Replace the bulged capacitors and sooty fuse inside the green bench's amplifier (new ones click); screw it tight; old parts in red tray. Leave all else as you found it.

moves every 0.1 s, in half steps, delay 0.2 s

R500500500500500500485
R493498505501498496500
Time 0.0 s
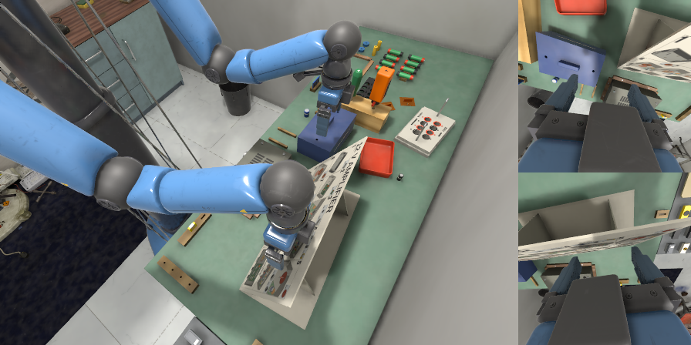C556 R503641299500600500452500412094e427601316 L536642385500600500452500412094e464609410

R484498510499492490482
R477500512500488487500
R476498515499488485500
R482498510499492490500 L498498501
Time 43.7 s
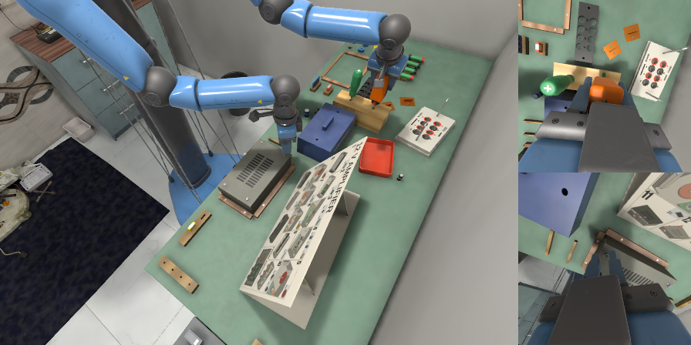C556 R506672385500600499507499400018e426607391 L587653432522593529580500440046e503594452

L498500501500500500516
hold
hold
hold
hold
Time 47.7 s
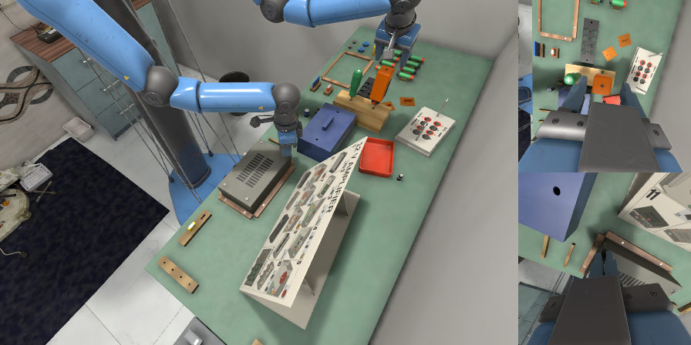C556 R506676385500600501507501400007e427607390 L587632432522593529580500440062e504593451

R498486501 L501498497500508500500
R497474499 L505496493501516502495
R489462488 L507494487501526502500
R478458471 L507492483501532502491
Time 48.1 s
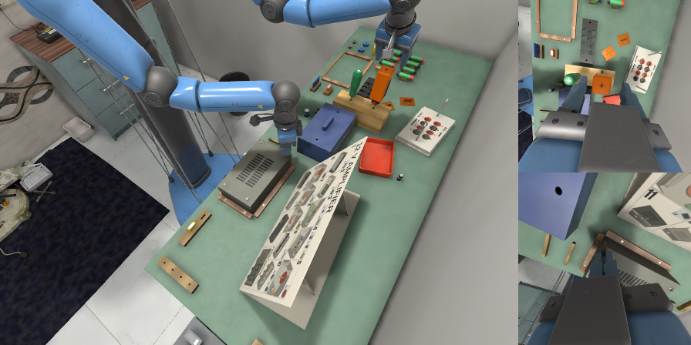C556 R506674385500600501507501400007e427607390 L587632431523593528578500437062e504593451

R461464446 L508492480502536504500
R445474425 L509492482500536504490
R438482415 L509494482500536504500
R437488413 L509494482499536503496
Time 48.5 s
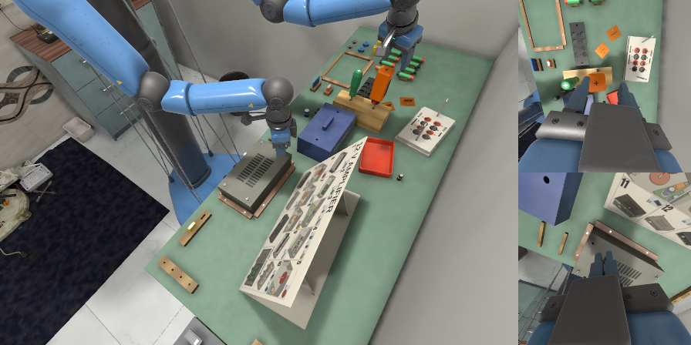C556 R500666376500600501507501400007e422609388 L589630428527593523560502420049e504593451

R436494411 L509494482499536503500
R436500411 L509494482502536504496
R439504412 L511494481502536504500
R439508412 L510494479500536504497
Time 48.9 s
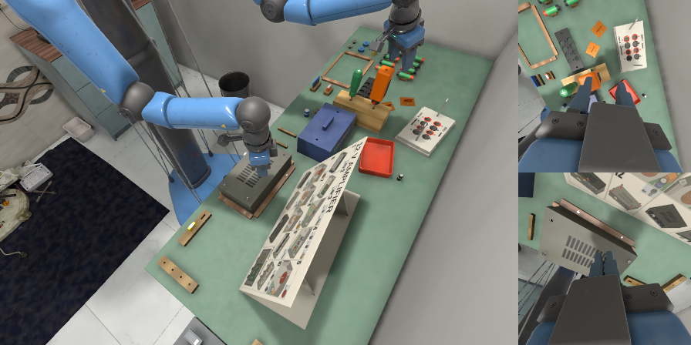C556 R486664357500600501507501400007e412612384 L591629424530594515536504407041e505593451

R439510412 L508494480499536503500
R439514412 L508494480499536503496
R439518412 L507496483500536504500
R439520412 L509494482500536504500
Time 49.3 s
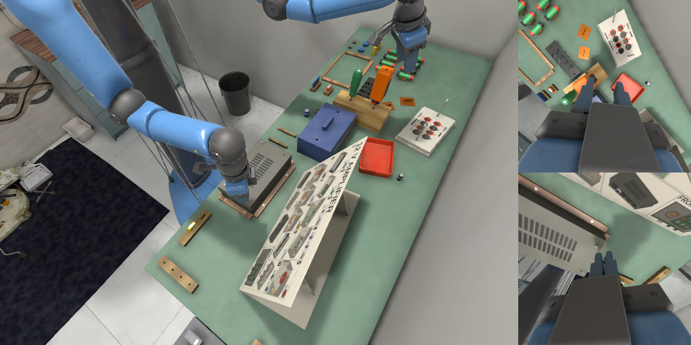C556 R473666337500600501507501400007e406613381 L593628419530595507509505400034e506591451

R440520414 L508494480500536504500
R440522414 L508494480501536502500
R438524415 L506496481501536502500
R438526415 L506496481500536504500
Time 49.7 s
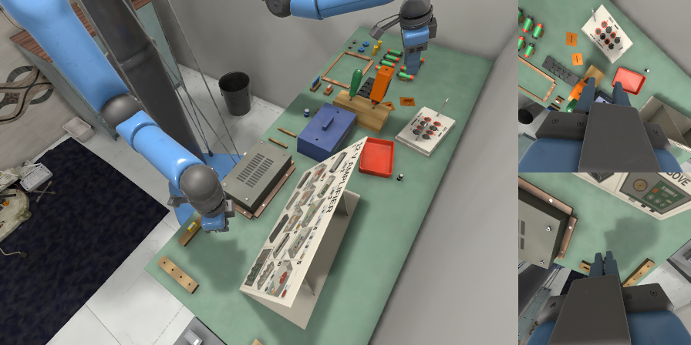C556 R459670318500600501507501400007e404613376 L595627415528596499481505402034e508589451

R437526418 L508494480500536504500
R440526418 L506496481499536503500
R444524425 L507496483499536503500
R452522437 L507494483500536504500
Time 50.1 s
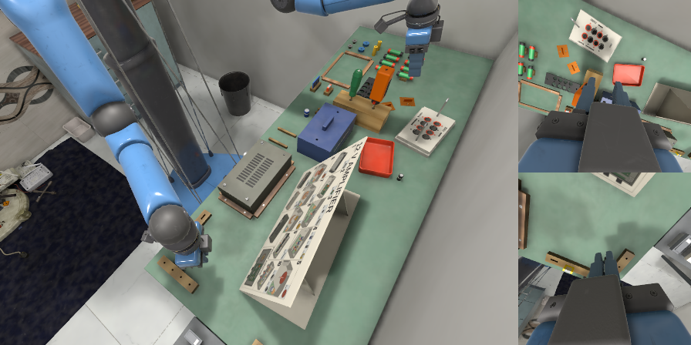C556 R445676300500600501507501400007e403611368 L596626411524597492455504411034e511586450

R472524463 L507494483500536504500
R491522487 L506494481499536503500
R499514498 L506496481501536502500
R500504500 L507496483502536504500
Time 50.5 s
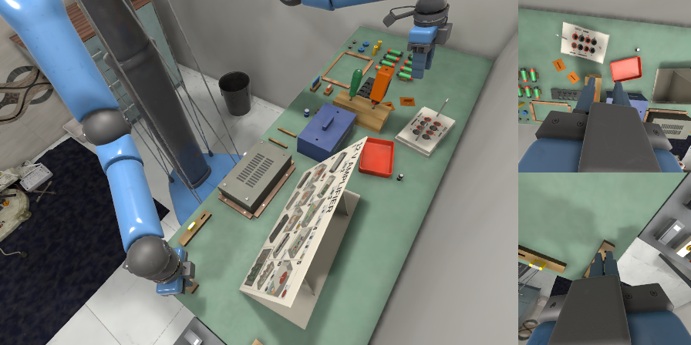C556 R437682289500600501507501400007e403608359 L598625407519597486432503427034e515581449

L507494483500536504500
L505494484499534503500
L503494487499528503500
L502496490501520502500
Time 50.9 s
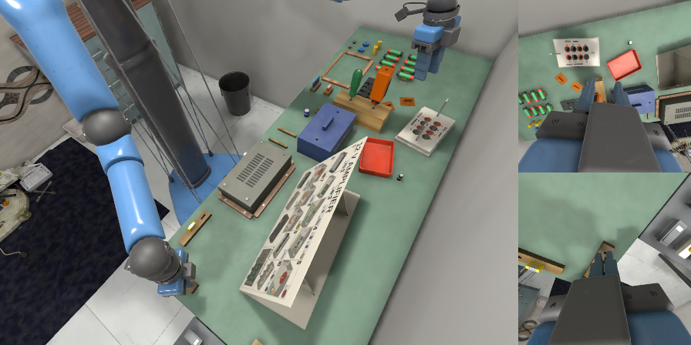C556 R437683289500600501507501400007e403608359 L600625403512598482414501448034e520574447

L502496495500510500500
hold
hold
hold
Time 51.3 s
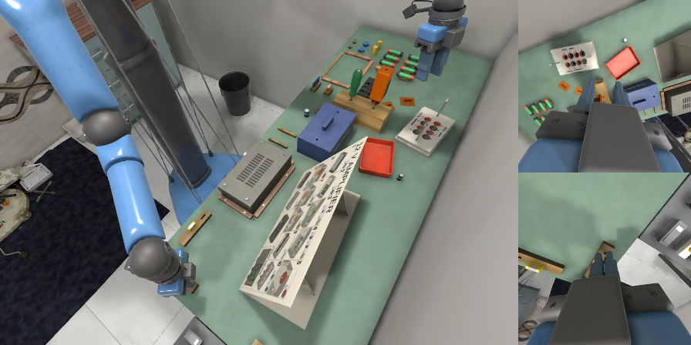C556 R437683289500600501507501400007e403608359 L600624401509598481409500460034e523569446

R498510501
R498520501
R498522501
R498518501
R500514500
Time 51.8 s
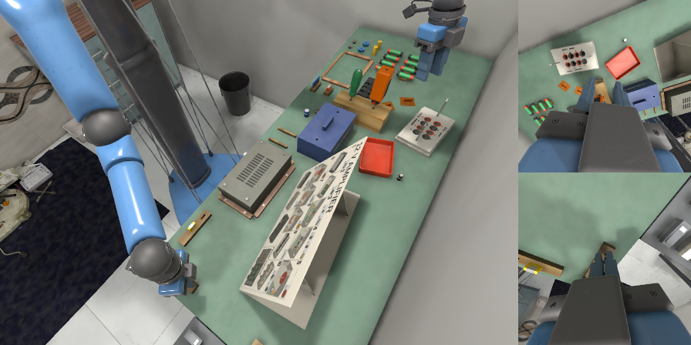C556 R437685289500600501507501400007e403608358 L600624401509598481409500459034e522569446

R500512500
hold
hold
hold
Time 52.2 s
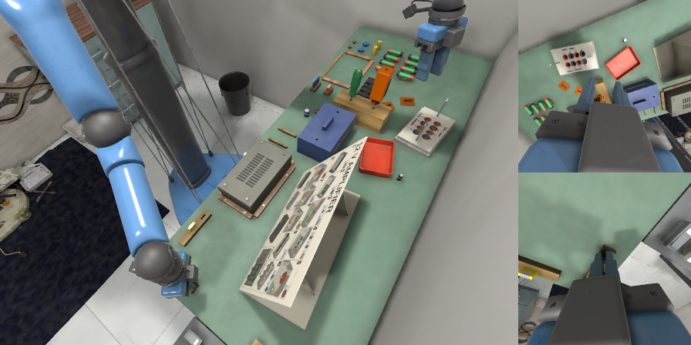C556 R437689289500600501507501400007e404607357 L600624401509598481409500459034e522569446

R500502500
R500504500500500500510
hold
hold
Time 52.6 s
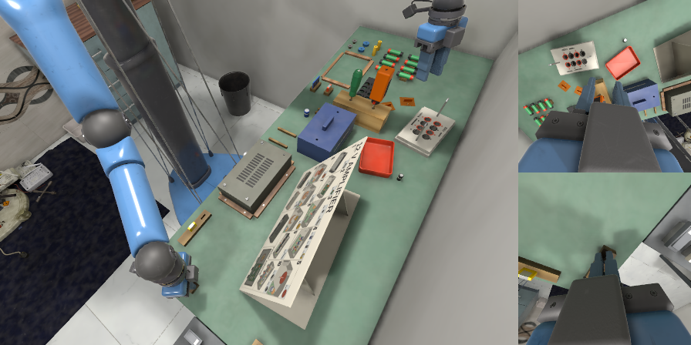C556 R437690289500600501507501400007e404607357 L600624401509598481409500459034e522569446

R500500500
hold
hold
hold
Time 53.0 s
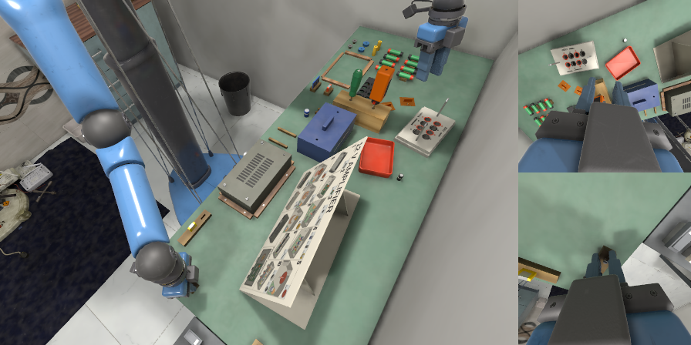C556 R437690289500600501507501400017e404607357 L600624401509598481409500459034e522569446

hold
hold
hold
R500486500 L487506505500504500500
R500470504 L471514510502508499500
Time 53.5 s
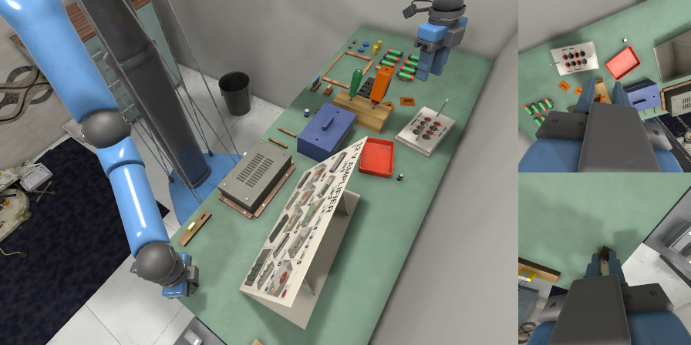C556 R437690289500600501507501400017e404607357 L600624401509598481409500459034e522569446

R508464525 L447526518504514498500
R520464548 L426534527504518498500
R530464572 L415542535504522498500
R538464586 L413542540504524498500
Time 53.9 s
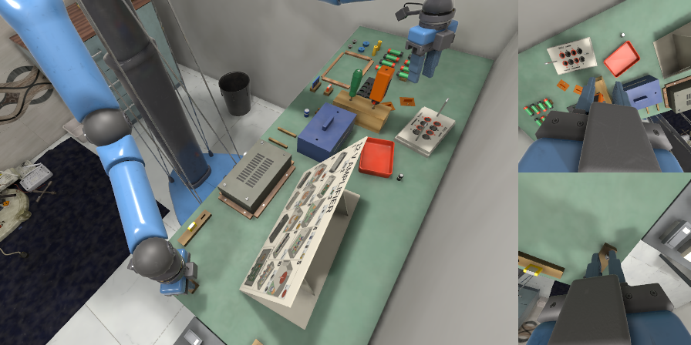C556 R438685291500600500507500400017e403609360 L594627403508598482406501465034e517578448

R540468592 L413542545506524499500
R542470591 L415542548506524499500
R545474592 L416544550506524499500
R545474592 L417544554506524499500
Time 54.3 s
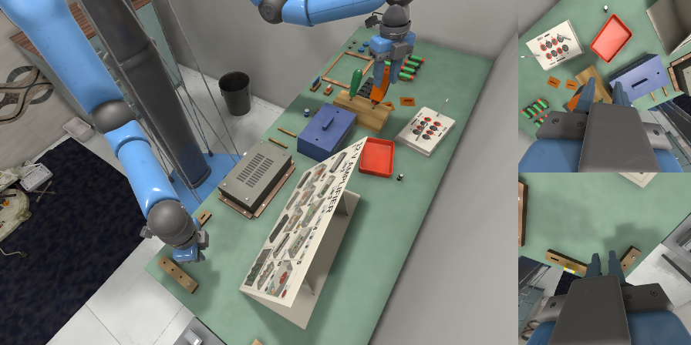C556 R445677308500600500507500400017e400613373 L575636411507598484402504482034e501597455

R545476592 L420544555506524499500
R545478592 L420546555507526501500
R546480593 L423548555507528501500
R546484593 L427552555507528501500
